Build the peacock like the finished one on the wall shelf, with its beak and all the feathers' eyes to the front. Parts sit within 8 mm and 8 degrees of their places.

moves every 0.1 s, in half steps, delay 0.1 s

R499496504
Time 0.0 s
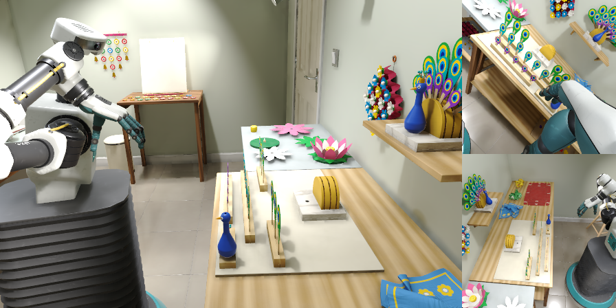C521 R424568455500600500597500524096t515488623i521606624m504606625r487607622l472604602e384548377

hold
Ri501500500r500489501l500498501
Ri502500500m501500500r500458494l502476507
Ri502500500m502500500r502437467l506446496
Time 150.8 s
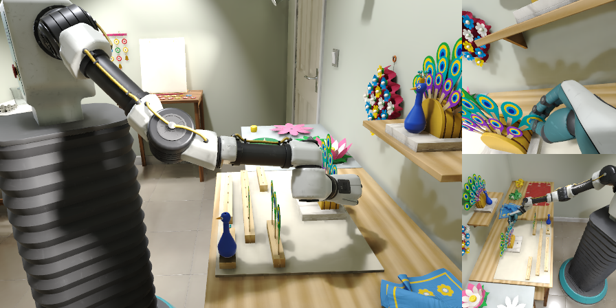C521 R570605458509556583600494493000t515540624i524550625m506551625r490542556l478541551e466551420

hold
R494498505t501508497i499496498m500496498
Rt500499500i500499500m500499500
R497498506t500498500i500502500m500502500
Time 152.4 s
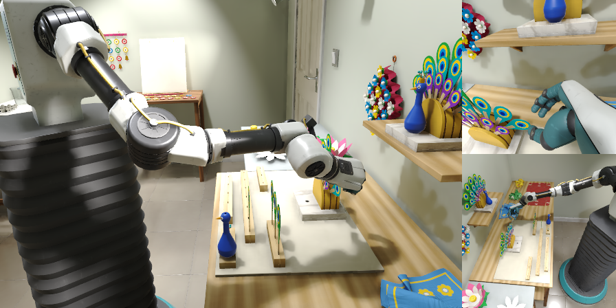C521 R567594447509575566600492495020t515529624i524565625m506564625r490540565l479539559e459548406

R451440509458500500500
R438442522460500500500
R425448531460500500500
R411458537458500500500
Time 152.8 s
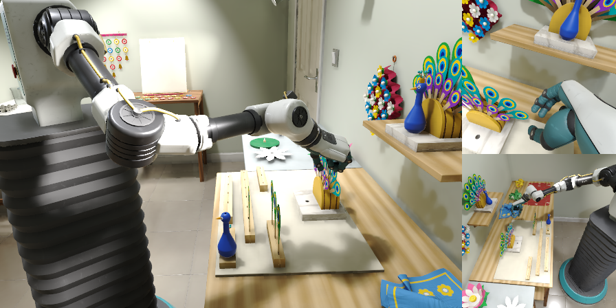C521 R557583448509590542600491497020t515529624i524565625m506564625r490540566l479539559e454542395

R401472537458500500500
R391494534460500500500
R388518527460500500500
R399538518464500501500
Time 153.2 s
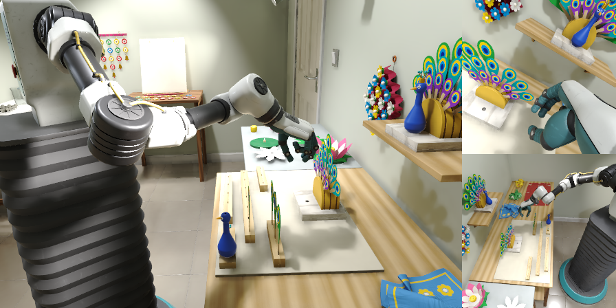C521 R537580454510598516599490499020t515529624i524565625m506564625r490540566l479539559e450539390

R417552510468500503500
R448552507476500502500
R474544504484500502500
R492524503
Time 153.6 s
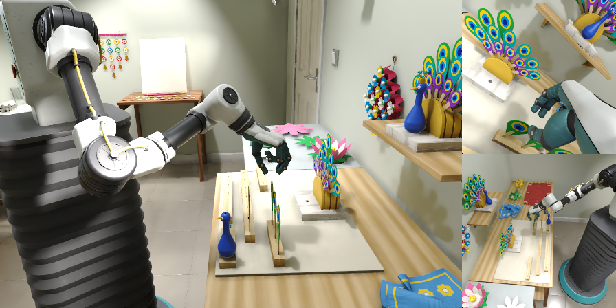C521 R523589455510599496600490501020t515529624i524565625m506564625r490540566l479539559e437560402

R498510502
R500500502
hold
hold
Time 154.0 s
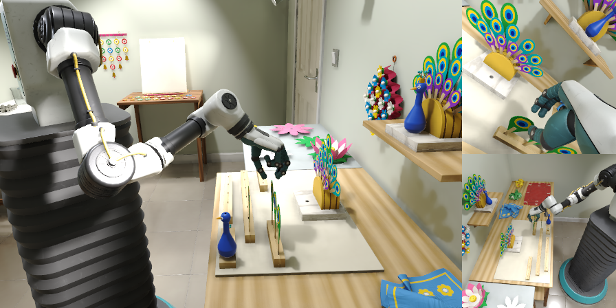C521 R523592455509599495600491501020t515529624i524565625m506564625r490540566l479539559e434564406

hold
hold
R502500504
hold
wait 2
